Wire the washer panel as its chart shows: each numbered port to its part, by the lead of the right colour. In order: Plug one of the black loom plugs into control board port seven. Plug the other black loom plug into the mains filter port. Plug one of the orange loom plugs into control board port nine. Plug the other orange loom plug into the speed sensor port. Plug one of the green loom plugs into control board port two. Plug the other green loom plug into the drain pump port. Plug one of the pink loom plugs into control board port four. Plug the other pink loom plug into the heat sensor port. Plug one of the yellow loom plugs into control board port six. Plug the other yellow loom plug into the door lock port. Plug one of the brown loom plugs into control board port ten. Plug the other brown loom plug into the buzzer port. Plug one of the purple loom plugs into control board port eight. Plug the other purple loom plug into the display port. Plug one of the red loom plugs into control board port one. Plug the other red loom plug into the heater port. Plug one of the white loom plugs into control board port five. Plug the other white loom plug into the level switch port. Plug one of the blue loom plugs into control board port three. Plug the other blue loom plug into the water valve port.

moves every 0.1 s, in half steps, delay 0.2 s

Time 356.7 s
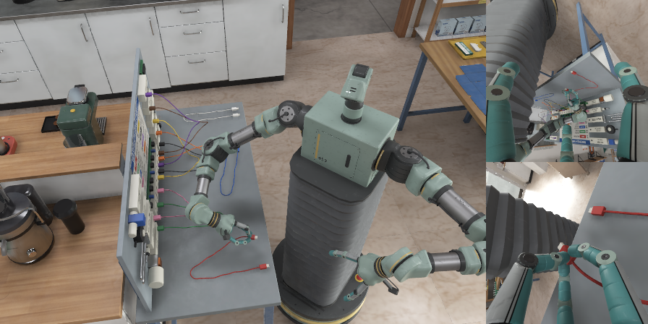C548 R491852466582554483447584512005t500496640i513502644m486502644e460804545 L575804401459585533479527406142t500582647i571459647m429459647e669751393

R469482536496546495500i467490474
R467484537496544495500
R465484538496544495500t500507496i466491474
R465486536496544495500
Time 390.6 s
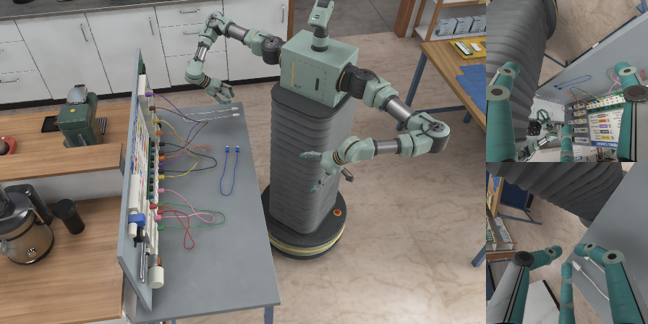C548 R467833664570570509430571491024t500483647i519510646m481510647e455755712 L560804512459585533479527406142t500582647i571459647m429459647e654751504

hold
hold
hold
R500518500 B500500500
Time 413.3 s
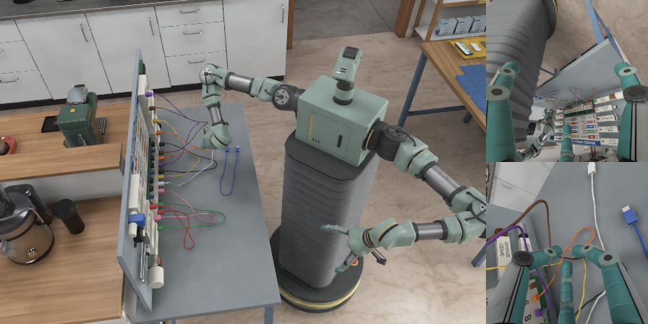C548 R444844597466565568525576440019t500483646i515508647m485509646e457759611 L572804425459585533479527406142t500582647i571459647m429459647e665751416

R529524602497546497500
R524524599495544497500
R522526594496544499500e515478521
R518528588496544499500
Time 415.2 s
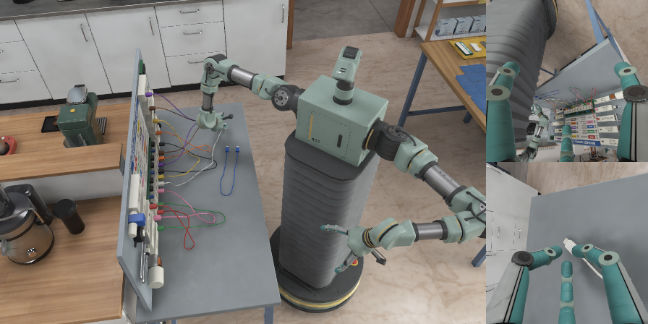C548 R456863643523570567477571433019t500483646i515508647m485509646e460754616 L571804425459585533479527406142t500582647i571459647m429459647e665751416

R502496499
hold
Rt500498500i502501500m499501500
R505502509t500493500i506504500m494503500
R509508522t500493500
R511518530498498501500
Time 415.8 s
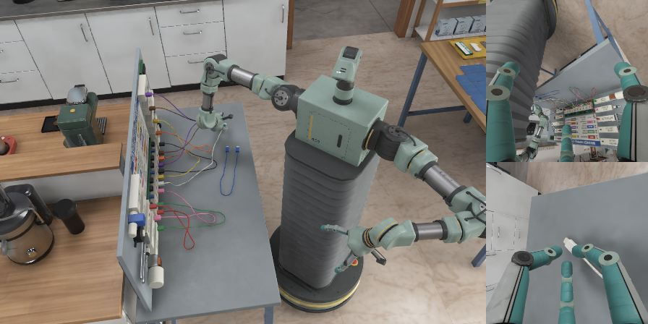C548 R456862643523571567477571433020t500482646i516509647m484509646e460754616 L571804425459585533479527406142t500582647i571459647m429459647e665751416

R509524529
R508528519
R505528511
R503526503
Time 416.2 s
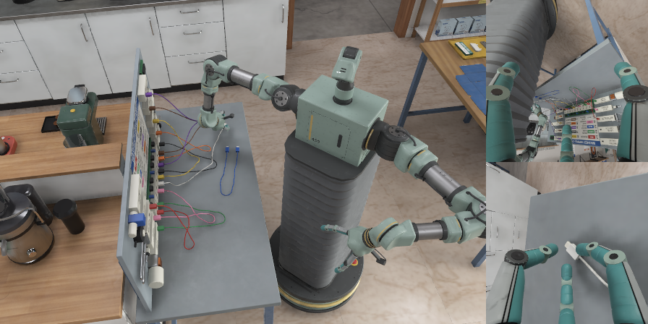C548 R457866647523571567477570433032t500476646i521512647m479512646e460757615 L571804425459585533479527406142t500582647i571459647m429459647e665751416

R502520501
R502512499
R502504501500500500500
Rm500502501
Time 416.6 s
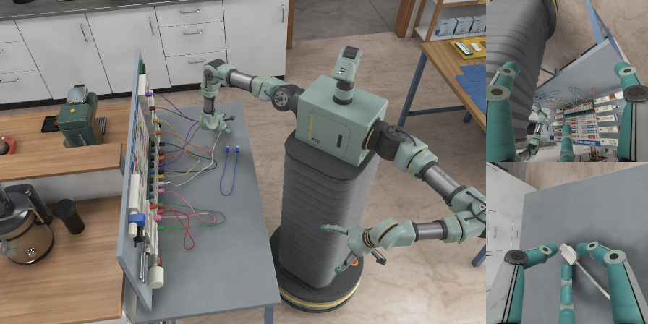C548 R457871648523571567477570433032t500476646i521511646m479511646e459760614 L571804425459585533479527406142t500582647i571459647m429459647e665751416

Ri501503501m500503501
hold
Rt500501500i500502501m501503501
Rt500510500i492497501m508498501
R501502504t500512500i490496501m510496501
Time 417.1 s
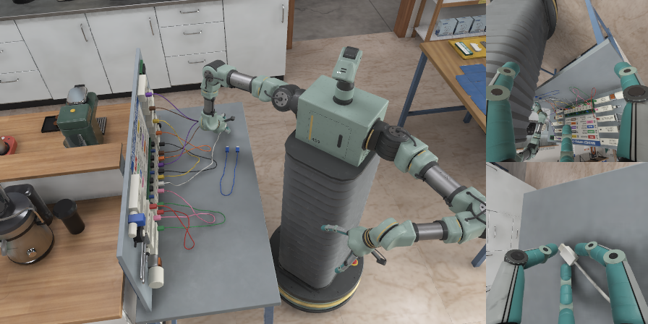C548 R457871648523571567478571433031t500476646i520510646m479510646e459761614 L572804425459585533479527406142t500582647i571459647m429459647e665751416

R501504504t500511500i490496500m510496500
R501504504t500504498i494498497m506498497
R501504502t500509493i483493489m516493489
Rt500515489i474489481m525489482
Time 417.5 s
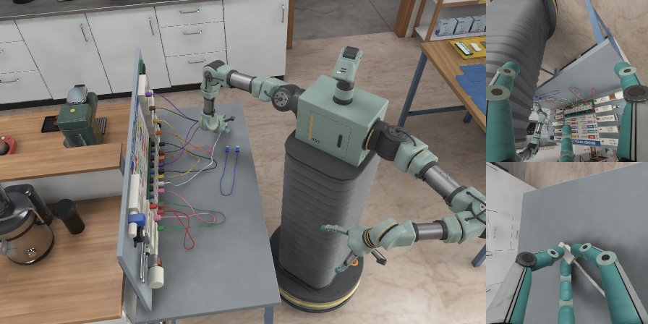C548 R457871648523571567478570433013t500488646i515505647m485505647e458761613 L572804425459585533479527406142t500582647i571459647m429459647e665751416

Rt500516490i472488480m527488481
Rt500514491i468487476m532487476
Ri468487476
Rm532488476
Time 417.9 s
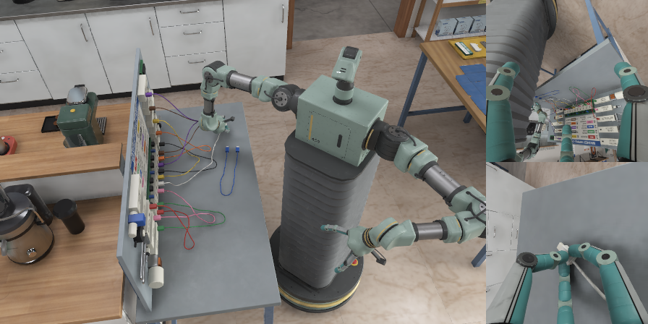C548 R457872648523571567478571433006t500495641i514503645m486503645e458762613 L571804425459585533479527406142t500582647i571459647m429459647e665751416

Ri468489476
hold
R502498499m532489476
R500478492498500501500
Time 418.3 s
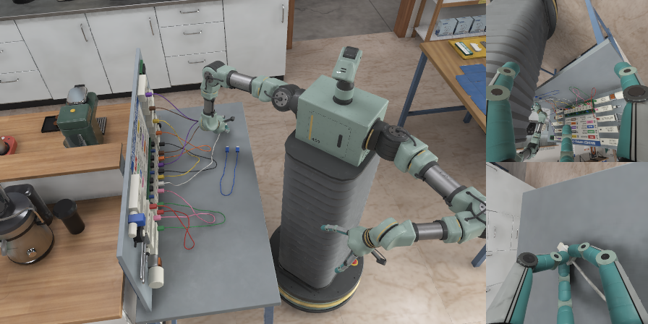C548 R457872648523571567478571433006t500495640i514502645m486502644e458762613 L572804425459585533479527406142t500582647i571459647m429459647e665751416

R497452482496500501500
R491428463494490502500t500511493i467489475m533489475
R485422444492476500500
R483428430489464499500
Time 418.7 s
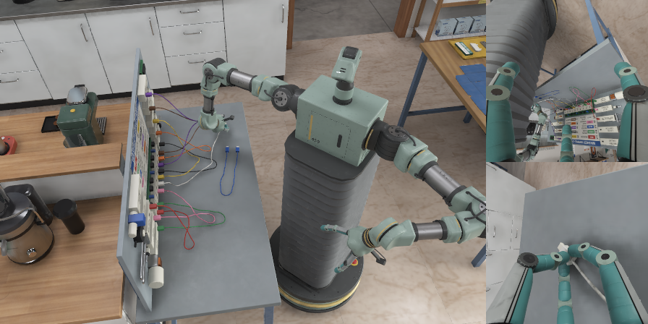C548 R456866645521572566478569431006t500496640i514502645m486502644e460755616 L571804425459585533479527406142t500582647i571459647m429459647e665751416

R481438429491460498500i467490475e521458523
R480448427492458500500
R479452423494456500500
R477454417493456498500t500510494m533490475
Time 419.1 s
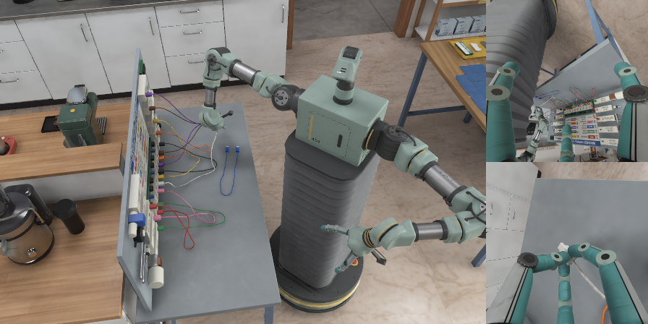C548 R452854632506576565496565424006t500496640i513502645m486503644e464746620 L572804425459585533479527406142t500582647i571459647m429459647e665751416

R475454411493456498500m534490475
R474454406493456498500i466490474
R474452399495454497500t500509494m534490474
R473452395495456497500
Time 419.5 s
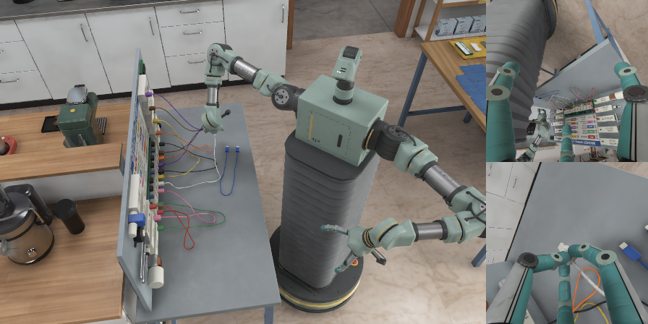C548 R447846616490579561518561423005t500496640i514503645m486503644e465743621 L571804425459585533479527406142t500582647i571459647m429459647e665751416

R471452392495456497500
R471452392497456497500t500509495
R471452390497456497500
R473454389499456498500t500508495m535490473
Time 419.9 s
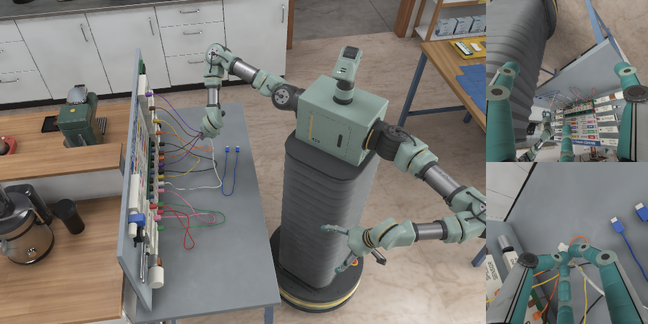C548 R441838596475581553540559430005t500496640i513503645m486503644e463745619 L572804425459585533479527406142t500582647i571459647m429459647e665751416

R472454387500456500500i465490473
R474454387500456500500t500514491i468487476m532486476
R472454387501458502500
R474454387501458502500
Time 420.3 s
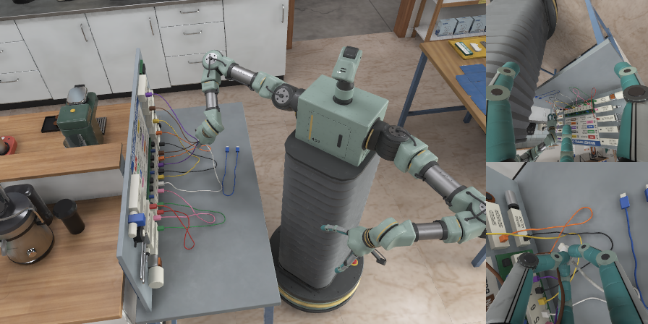C548 R435830576462581544558558443005t500496640i514503645m486503644e458752613 L572804425459585533479527406142t500582647i571459647m429459647e665751416

R476454386501458504500i467487475
R476454386502458506500
R479454387502456506500e468542428
R479454387502456508500
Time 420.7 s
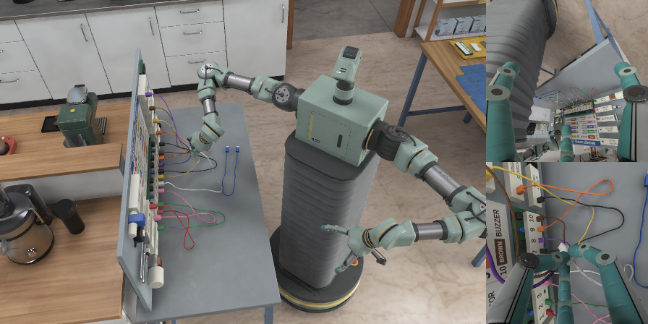C548 R430822555451580534570559460005t500496641i514503645m486503645e452761604 L572804425459585533479527406142t500582647i571459647m429459647e665751416

R479454389502456508500
R480454391501456510500
R481454395501456510500
R483456401500456513500
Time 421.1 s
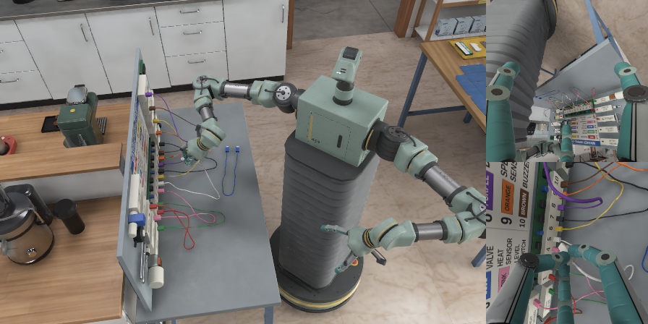C548 R426814534440578520575563482005t500496641i514503645m486503645e447767591 L572804425459585533479527406142t500582647i571459647m429459647e665751417

R484458405500456513500
R483458403498458513500
R482458399498460513500
R480456391496470514500
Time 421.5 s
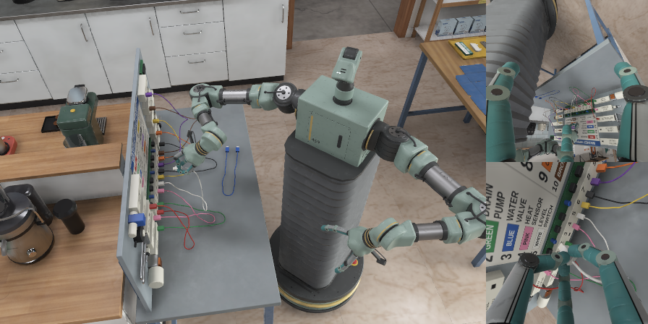C548 R422807515432573502573568502005t500496641i514503645m486503645e445771582 L572804425459585533479527406142t500582647i571459647m429459647e666751417

R477454388494480514500
R472456385494492514500
R466462387494498514500
R460474403495500512500
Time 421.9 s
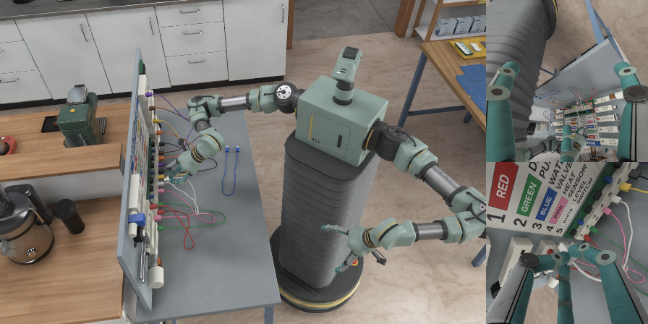C548 R417799494426567490566574510005t500496641i514503645m486503645e444775567 L572804425459585533479527406142t500582647i571459647m429459647e666751417

R457488427497500509500
R465498460
hold
hold
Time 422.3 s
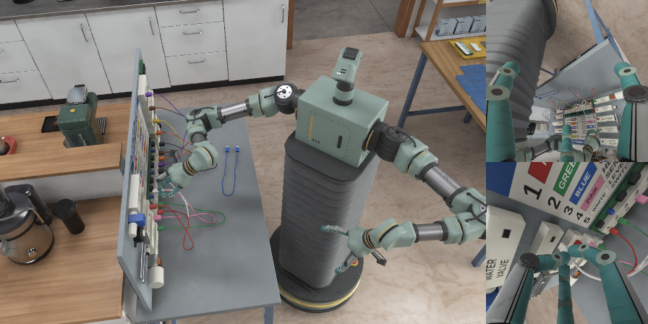C548 R410796479423563490562578509005t500496641i514503645m486503645e444778553 L572805424459585533479527406142t500582647i571459647m429459647e666751417

R501498504
hold
R502498501498500501500
R502498501
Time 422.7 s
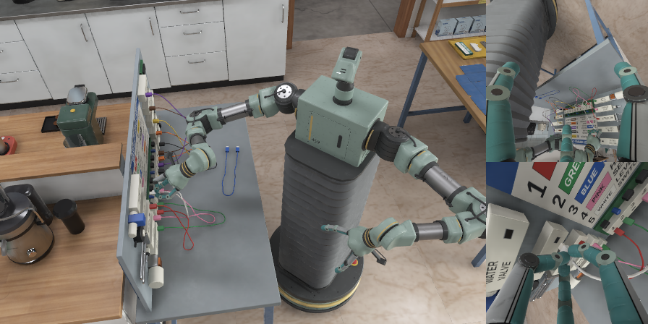C548 R409796479422562489562578509005t500496641i514503645m486503645e445778553 L572804425459585533479527406142t500582647i571459647m429459647e666751417

hold
hold
R494500502501498502500
R485502500
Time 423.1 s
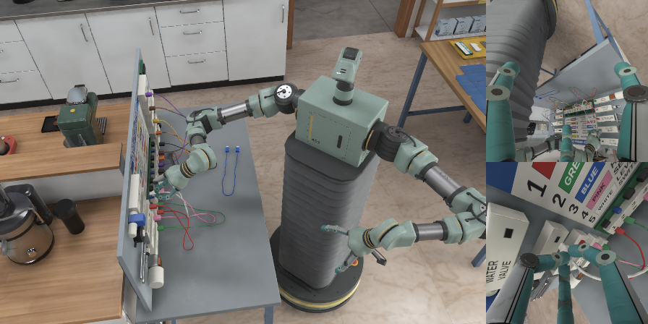C548 R409796479422562489561579508005t500496641i514503645m486503645e445778553 L572804425459585533479527406142t500582647i571459647m429459647e666751417

R481502499
R483498499
R485496500
R485496500
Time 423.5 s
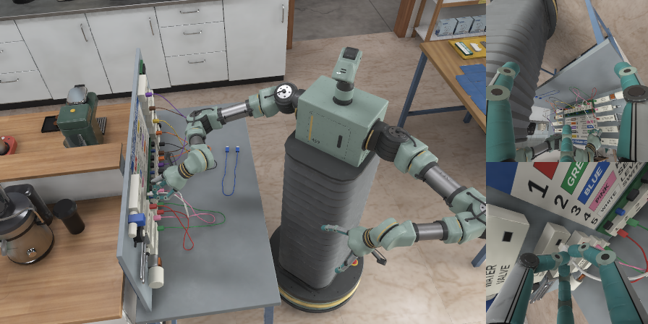C548 R406797478422561488561579509005t500496641i514503645m486503645e445778553 L572804425459585533479527406142t500582647i571459647m429459647e666751417

R487496500
R488496502
R490498501
hold
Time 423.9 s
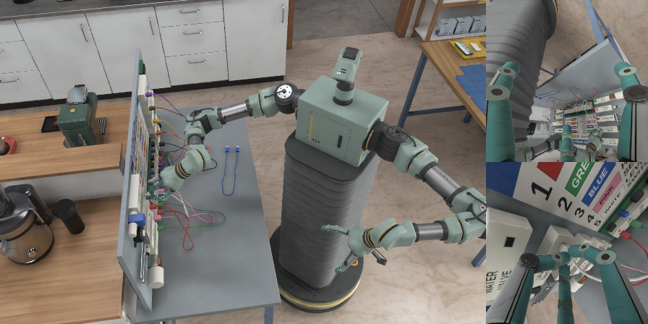C548 R404797478422561488561579509005t500497640i513503645m486503645e444778553 L572804425459585533479527406142t500582647i571459647m429459647e666751417

hold
hold
hold
R490498501
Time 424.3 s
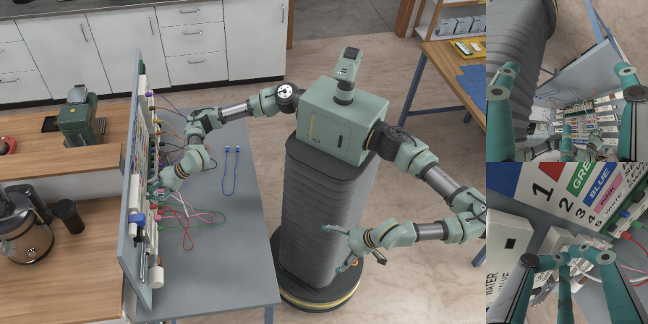C548 R403797478422561488561579509005t500497640i513503645m486503645e444778553 L572804425459585533479527406142t500582647i571459647m429459647e665751417

R484498501
R479498500i467485475m533486475
R477500501
hold
R484500501
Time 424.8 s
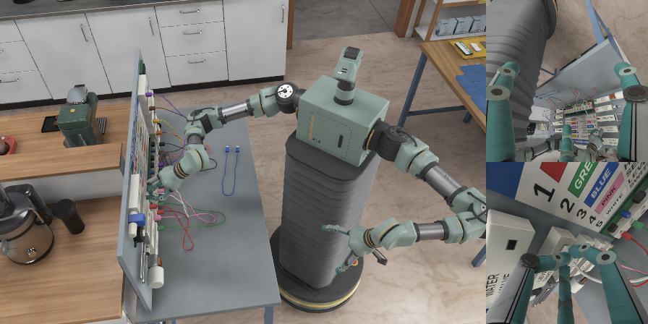C548 R403796478422562488561579509004t500498640i513504645m486503645e444778553 L572804425459585533479527406142t500582647i571459647m429459647e665751416

R497498503
R506498505
R507498504
hold
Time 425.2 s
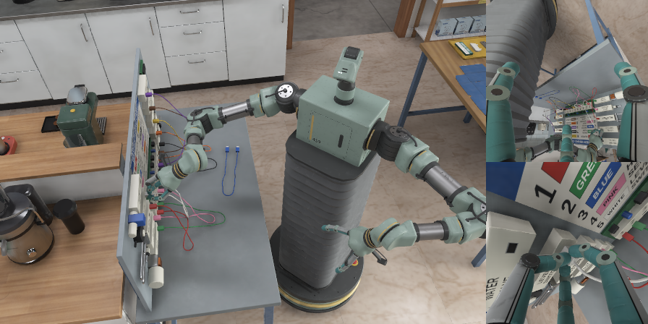C548 R402797478422562488561579509004t500498640i514503645m486503645e444778553 L572804425459585533479527406142t500582647i571459647m429459647e665751416

hold
Ri467487475m532487476
hold
hold
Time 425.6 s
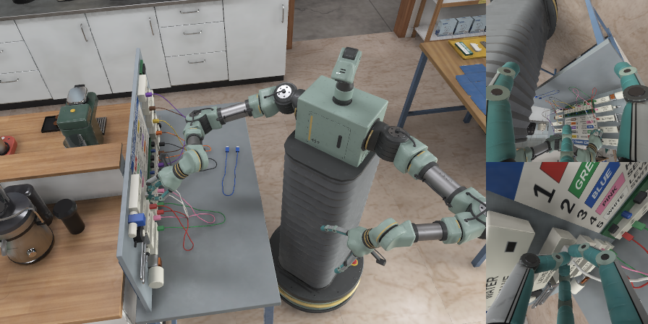C548 R402797478422561488561579509005t500497640i514503645m486503645e444778553 L571804425459585533479527406142t500582647i571459647m429459647e666751417

Rt500499498i484494491m515494491
Rt500490498i507504499m493504499
hold
Rt500490498i507506499m494506499
Rt500496502i507506500m493506500
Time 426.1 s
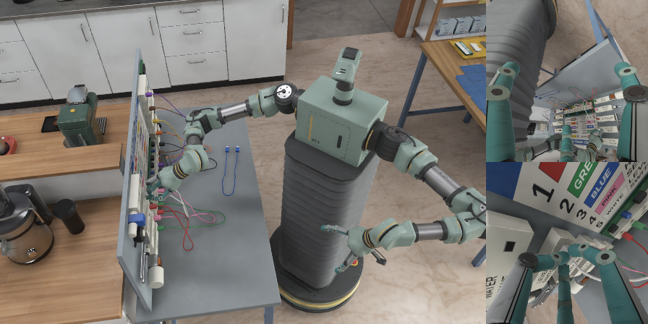C548 R402797478422561488561579509011t500492639i516503644m484503644e444778553 L572804425459585533479527406142t500582647i571459647m429459647e666751417

Rt500498506i501504502m499504502
R501498502i498502502m502502502
Rt500498505m504501502
Rt500498503i497500501m503500501
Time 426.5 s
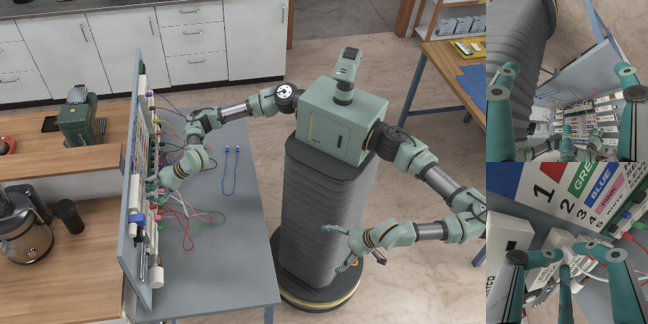C548 R403797478422561488561579509026t500485642i522510645m478510645e444778553 L572804425459585533479527406142t500582647i571459647m429459647e666751417

hold
hold
Ri499501500
hold
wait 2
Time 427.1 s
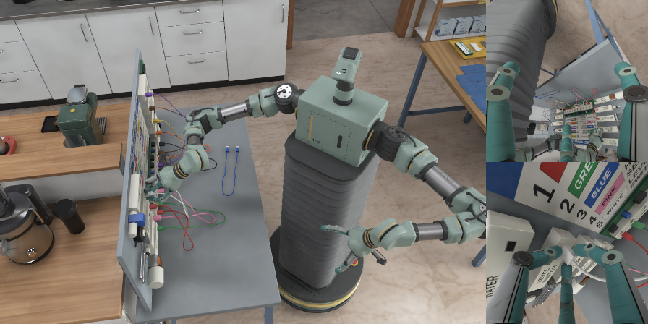C548 R402797478422561488561579509023t500483646i518511646m482510646e444778553 L572804425459585533479527406142t500582647i571459647m429459647e666751417

R501498504
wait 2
R512496505
R525494507
R544488516500500494500
R554482527500500487500
R551484558499502475500
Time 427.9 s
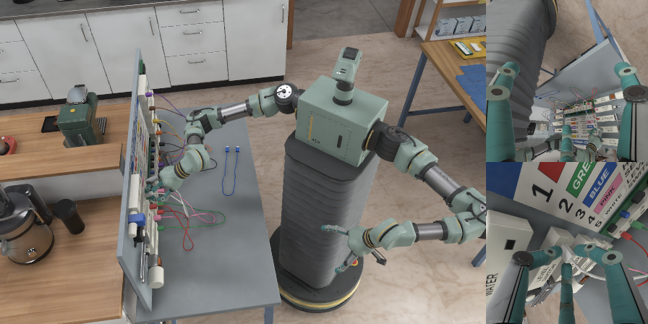C548 R405797478422561488561579509023t500483646i518511646m482510646e444778554 L572804425459585533479527406142t500582647i571459647m429459647e666751417

R538494585498504467500
R524508608498512465500
R515522612497520470500
R509530606497530476500
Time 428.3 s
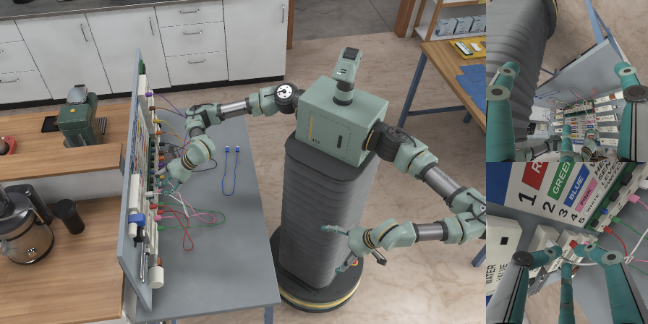C548 R414795489432572489572569508023t500483646i518511646m482510646e443773565 L572804425459585533479527406142t500582647i571459647m429459647e666751417

R508532596499538482500
R511534591498542486500
R513538592499544490500
R517542597498544494500
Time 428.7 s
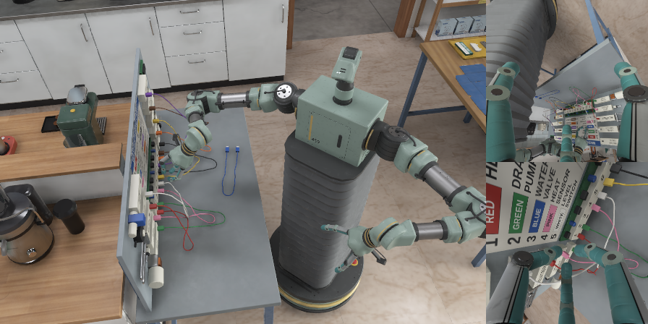C548 R415801508442581499581558492023t500483646i518511646m482510646e444768578 L572804425459585533479527406142t500582647i571459647m429459647e666751417

R522546600501544496500
R527548605501544498500
R532550605502544499500
R538554604502544501500
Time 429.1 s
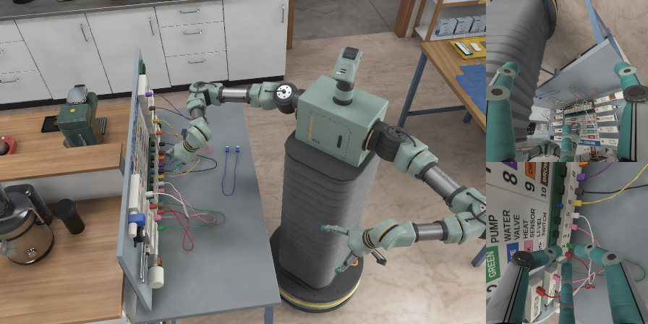C548 R419809525446583514578555470023t500483646i518511646m482510646e446765589 L572804425459585533479527406142t500582647i571459647m429459647e666751417

R543556600503542503500
R548556598505542503500
R550556598506540505500
R554556595507540504500
